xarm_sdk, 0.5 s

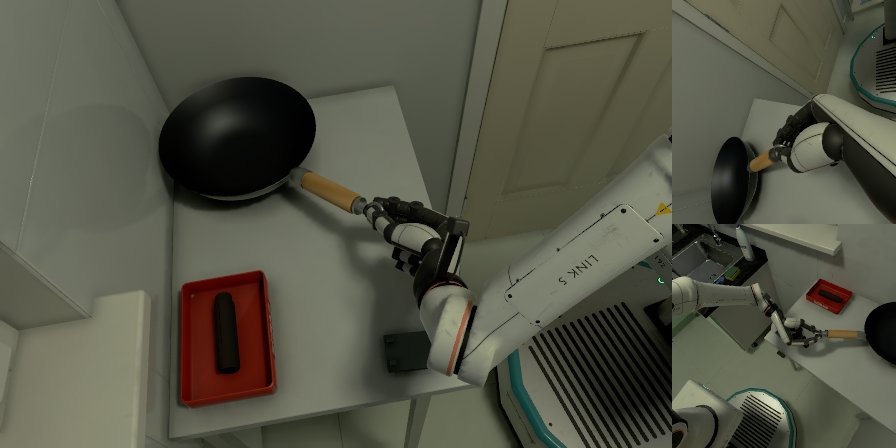R 592 -250 930, 45 -86 -25, -81 -27 -53, 0, tips 21 62 175, 33 77 177, 9 75 177, -14 58 81, -31 58 73. Base. Camera 753 179 1611, -12 -53 -84, -94 33 -8
arm.set_servo_cartesian([592.1, -250.3, 929.7, -115.0, -54.5, -131.3])
arm.set_gripper_position(0)
arm.move_thumb(20.9, 62.3, 174.6)
arm.move_index(33.4, 76.6, 177.3)
arm.move_middle(9.0, 75.3, 177.2)
arm.move_ring(-14.4, 58.5, 80.6)
arm.move_little(-30.7, 58.4, 73.1)
base.move(0.0, 0.0, 0.0)

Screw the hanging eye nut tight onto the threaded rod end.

arm.set_servo_cartesian([592.7, -248.0, 929.6, -105.4, -2.6, -150.7])
arm.move_thumb(25.9, 91.4, 161.0)
arm.move_index(29.4, 58.6, 169.3)
arm.move_middle(7.6, 58.7, 167.6)
arm.move_ring(-14.2, 61.8, 79.1)
arm.move_little(-30.6, 59.3, 72.4)
base.move(0.0, 0.1, 0.0)
